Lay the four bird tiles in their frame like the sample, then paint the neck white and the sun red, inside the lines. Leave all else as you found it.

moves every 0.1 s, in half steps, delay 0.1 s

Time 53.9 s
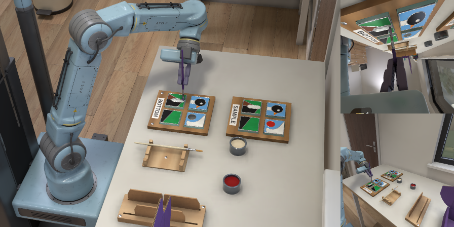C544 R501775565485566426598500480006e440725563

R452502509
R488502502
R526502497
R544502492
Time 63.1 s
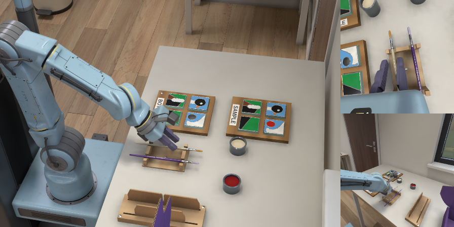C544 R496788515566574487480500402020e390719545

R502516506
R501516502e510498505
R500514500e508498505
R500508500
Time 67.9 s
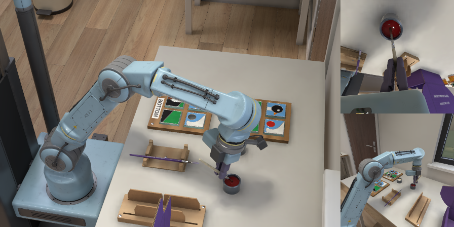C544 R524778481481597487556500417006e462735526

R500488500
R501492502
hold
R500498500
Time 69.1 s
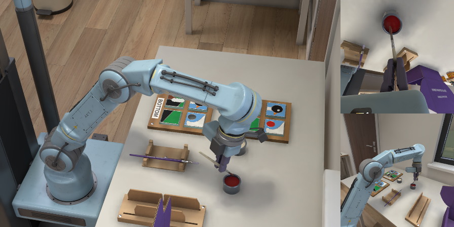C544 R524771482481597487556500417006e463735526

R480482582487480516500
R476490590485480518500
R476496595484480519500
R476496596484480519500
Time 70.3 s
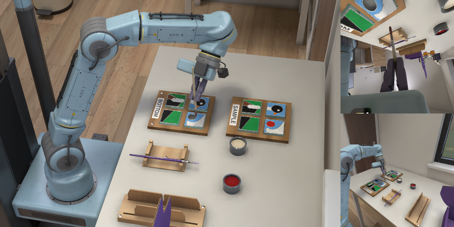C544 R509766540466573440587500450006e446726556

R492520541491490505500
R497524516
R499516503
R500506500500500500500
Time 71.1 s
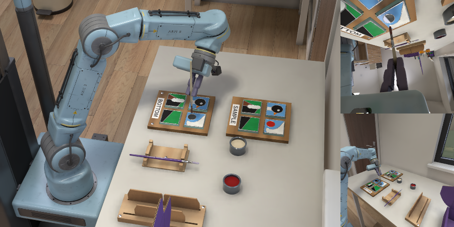C544 R507771548468568434590500456006e445726560

R496518482
R498518488503500501500
R499514496
R500510500
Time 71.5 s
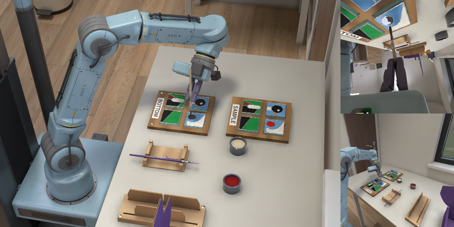C544 R507774545467569435590501456006e445726559

R500506500
hold
hold
hold
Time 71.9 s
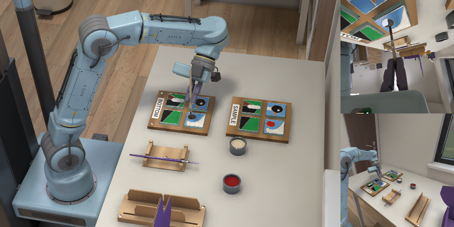C544 R507775545467569435590500456006e445726559

hold
hold
R496502501
R491502504
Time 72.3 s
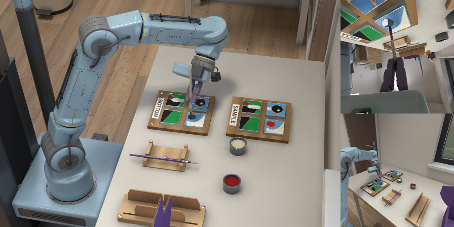C544 R507775545467569435590500456006e445726559

R489502504
R491502505
R503502501
R511502496
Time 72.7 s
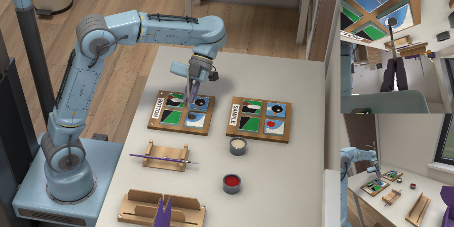C544 R505775546468569435590500456006e444725558

R516502492500500500500
R516502492
R504502499
R489502506
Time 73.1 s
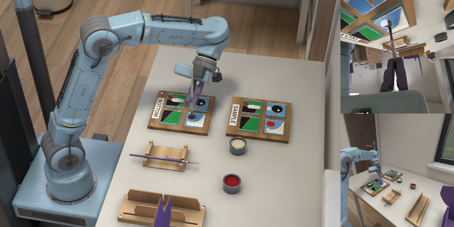C544 R508775545467568435590501456006e446726559

R480502510
R482502509
R497502503
R513504495
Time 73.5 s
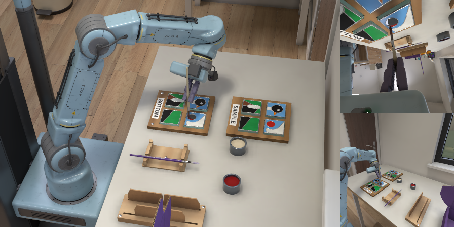C544 R505775546468568435590500456006e444725558

R522504492
R522504490
R506504498
R489504504
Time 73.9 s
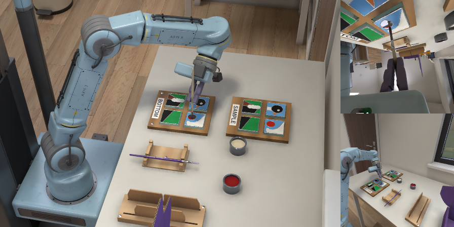C544 R508775545467568435590502455006e447727559

R478504510
R479504512
R495504504
R513504495
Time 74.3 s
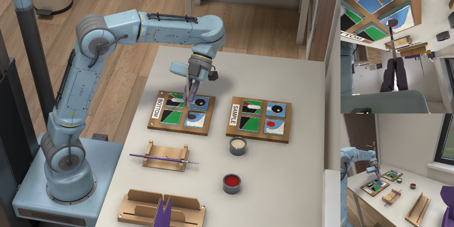C544 R505775547468568434590499456006e444725559

R524504489
R526504488
R507504497
R488504507
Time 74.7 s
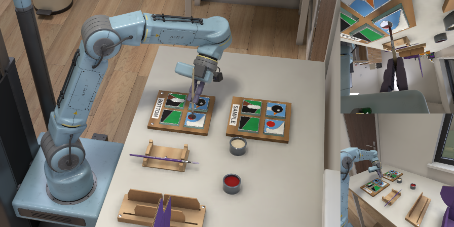C544 R509775545467568435590501455006e447727559

R477504513
R477504513
R493504505
R513504495
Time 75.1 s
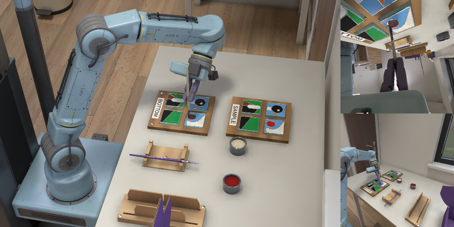C544 R505775547468568434590499456006e444725559

R524504489
R526504488
R518504491
hold
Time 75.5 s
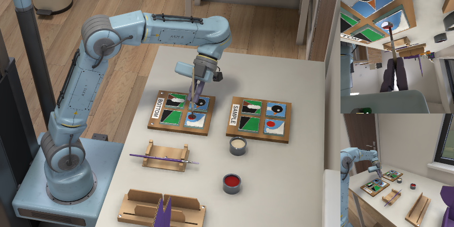C544 R509775546467568435590501456006e447727559

hold
hold
R491504504
R480504510
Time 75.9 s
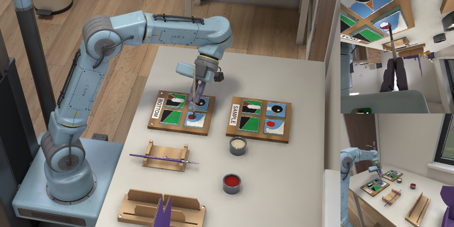C544 R509775546467568435590501456006e448727560

R473504512502500499500
R478504510
R497504503
R517504494
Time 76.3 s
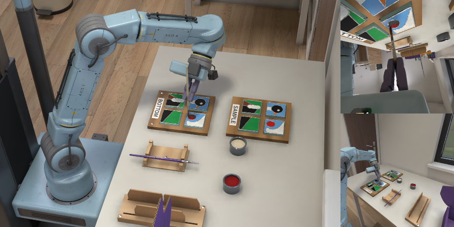C544 R505775548468569435590500456006e444725559

R530502489
R527502488
R507502497
R484502508
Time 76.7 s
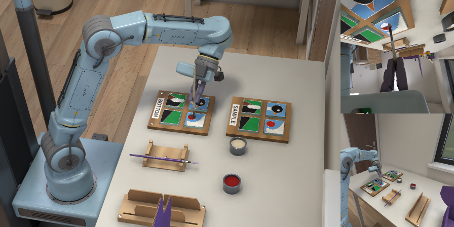C544 R509775546467569435590501456006e448727560

R471502515
R473502514
R495502504
R519502493
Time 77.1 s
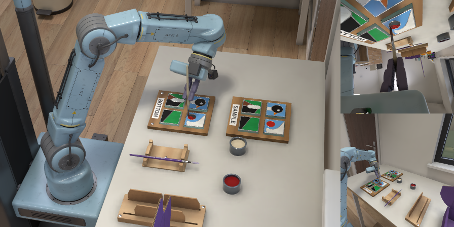C544 R505775548468569435590500456006e444725559

R531502486
R529502487
R507502497
R484502508
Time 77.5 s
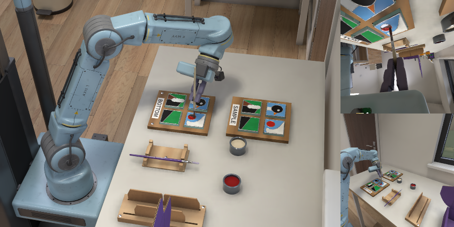C544 R510775546467569435590501455006e448727560

R471502515
R473504514
R493502505
R517502494
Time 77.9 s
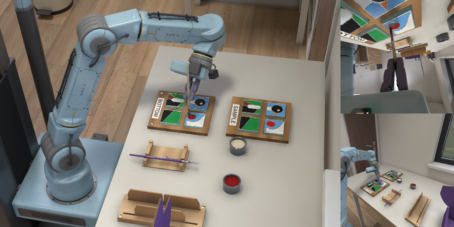C544 R505775549468569435590500456006e444726559

R530502484
R529502485
R507502497
R485502510
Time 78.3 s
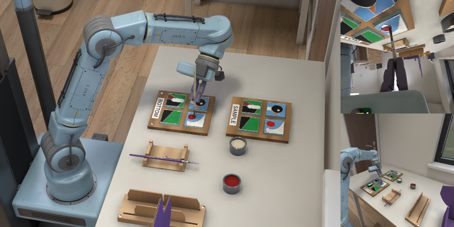C544 R510775547467569435590501455006e448727560

R471502515
R473502514
R495502504
R517502494
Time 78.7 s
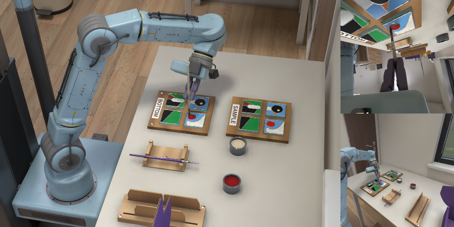C544 R505775549468569435590500456006e445726560

R529502487
R527502486e521508494
R507502495
R486502507
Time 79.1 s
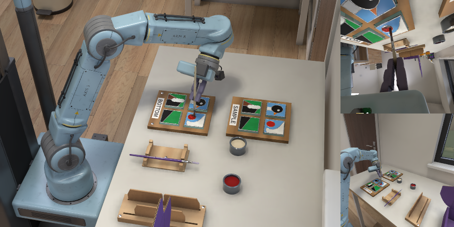C544 R510775547467569436590501455006e449727560

R473502514
R475502514
R493502505
R513502495
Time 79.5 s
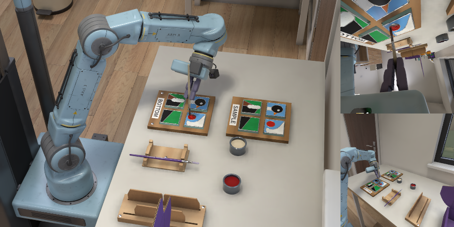C544 R506775550468569435590500456006e445726559

R526502488
R527502488
R518502491
hold
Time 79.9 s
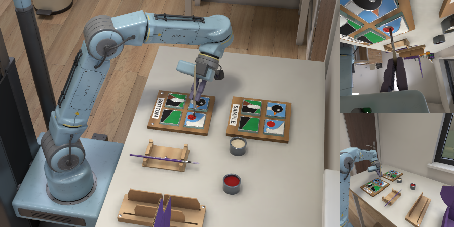C544 R510775548467569435590501455006e449727560

hold
hold
R491502504
R480502510
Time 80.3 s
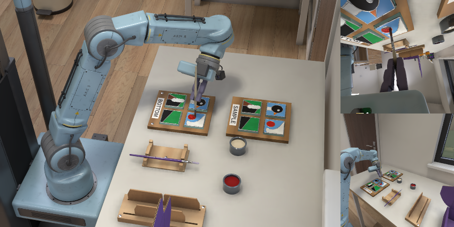C544 R510775548467569435590501456006e449728560

R473502512
R478502510
R496502501
R515502494
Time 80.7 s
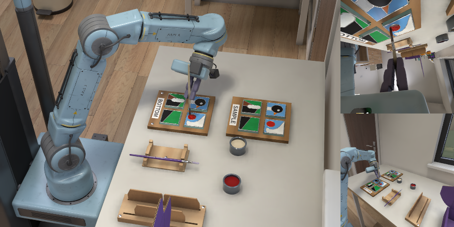C544 R506775550468569435590500456006e445726559

R527502488
R526502488
R507502495
R488502507
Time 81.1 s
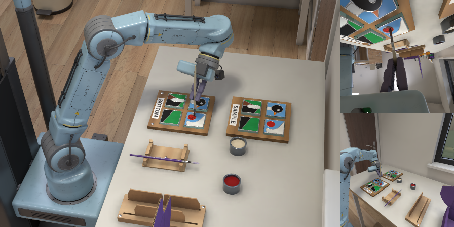C544 R510776548467569436590501456006e449728560

R477502513
R477502513
R494502502
R512502493
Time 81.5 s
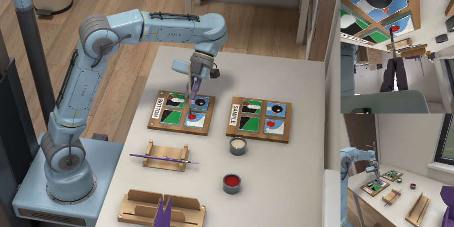C544 R506776550468569435590500456006e446726560

R526502488
R524502489
R507502497
R491502504
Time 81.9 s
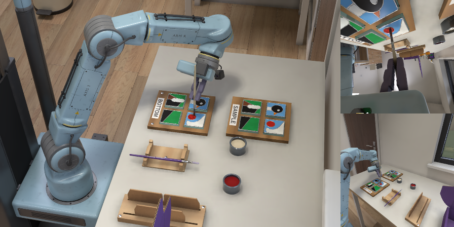C544 R510776549467569435590501456006e449728560

R480502510
R478502510
R495502504
R511502496
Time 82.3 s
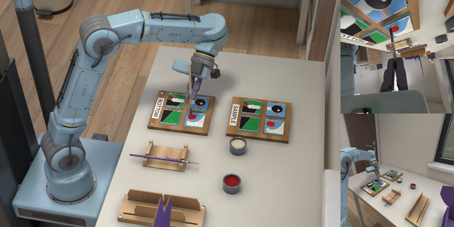C544 R507776550468569435590500456006e446726560

R521502492
R520502490
R507502495
R493502503
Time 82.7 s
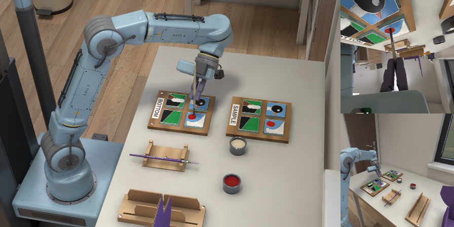C544 R510776549467569435590501456006e449728560

R484502508
R484502508
R495502504
R507502497
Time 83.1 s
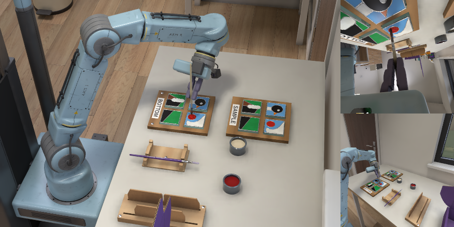C544 R507776550468569435590500456006e446727560

R513502495
R515502494
hold
R505500496
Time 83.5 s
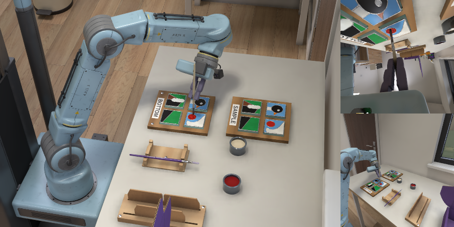C544 R509776550467569435590501456006e448728561

R501490497503500497500
R497478497507500495500
R486480492521500488500
R479494491536500482500
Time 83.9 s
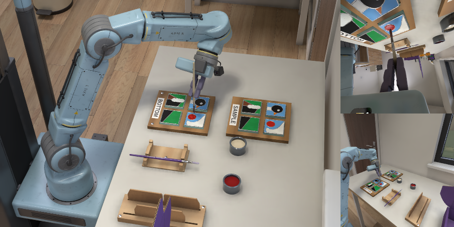C544 R509773549469572438590500456006e447727560

R475498490543500478500
R476500494543500478500
R481498494534500483500
R488498496524498489500
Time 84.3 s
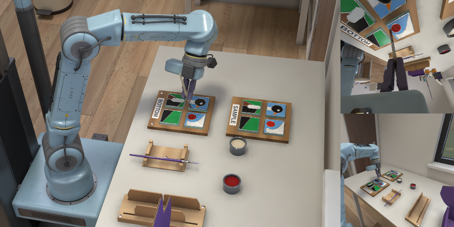C544 R504772547482591464590500456006e434721551

R493500498513500495500
hold
R502500499500500500500
R502500499
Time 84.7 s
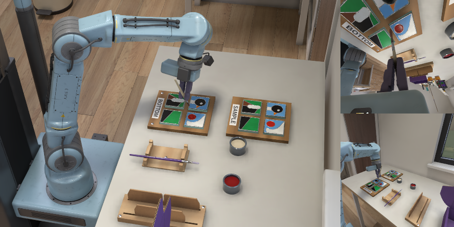C544 R503772547485595471590500456006e429720548

hold
hold
R497482499502502499500
R496468495507508497500
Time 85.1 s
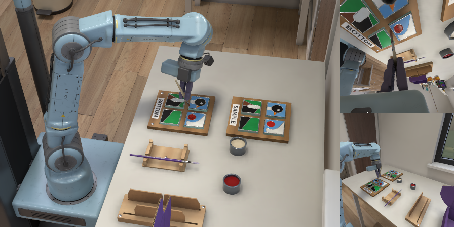C544 R503772547485595471590500456006e430720548

R494480483517524489500
R493502475526538484500
R491514469528544479500
R491520469527544475500
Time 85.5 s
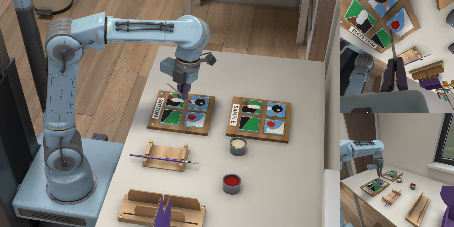C544 R501769543490599488578500438006e426719546

R491520469526542473500
R492520467525544469500
R494520466522544468500
R496520465518544468500
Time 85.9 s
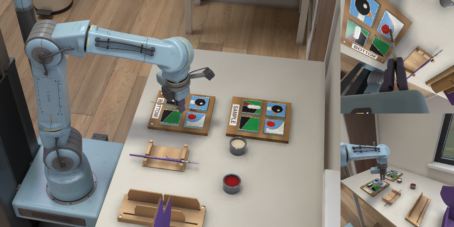C544 R500774536510599507554500416006e415718542

R495518463515544465500
R494516462512544463500
R494516462509544462500
R494518462506544464500
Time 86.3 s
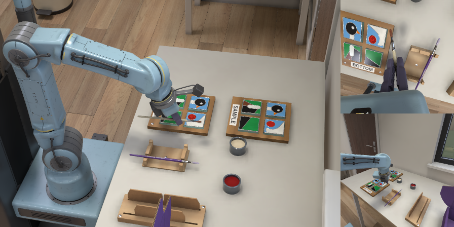C544 R499778528539592509523500403006e402718541

R493516460503544463500
R493518460499542464500
R493528464496536467500
R497540474495528474500e492502524
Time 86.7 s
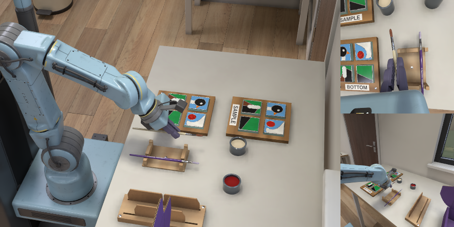C544 R497782519563578494490501401006e390719542

R499542485497516486500e510498520
R498538494e516498509
R499530498e515498501
R500518500
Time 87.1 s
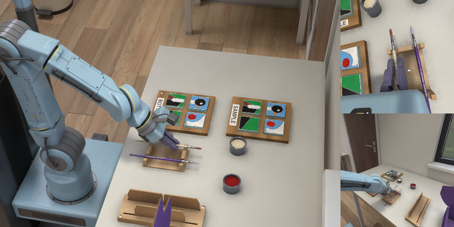C544 R497790516568572486480501402006e391719546

R500508500
hold
hold
R500500500500500500510
